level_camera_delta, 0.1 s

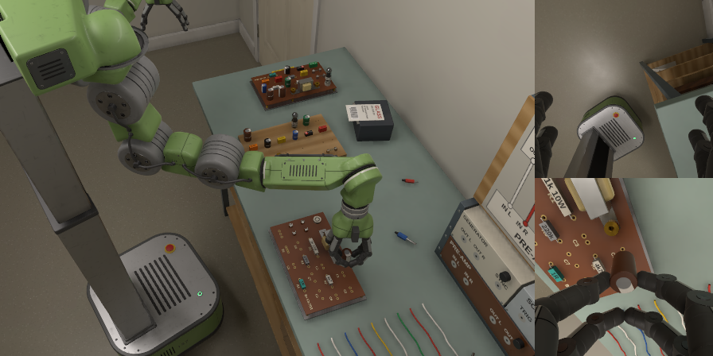R 188 1008 572, 0 97 -25, 100 0 -2, 19, tips 19 -17 147, 18 18 146, -18 7 143, -18 -7 143. L -367 934 1464, 0 100 0, 100 0 -2, 126, tips 18 74 147, 18 -74 147, -18 -74 147, -18 74 147. Base. Camera 1124, -1 77 63, 100 1 0

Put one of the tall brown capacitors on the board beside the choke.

R500521488499503500485t500510497i500486495m500497500r500502499 L500500500500500500500 B500500500
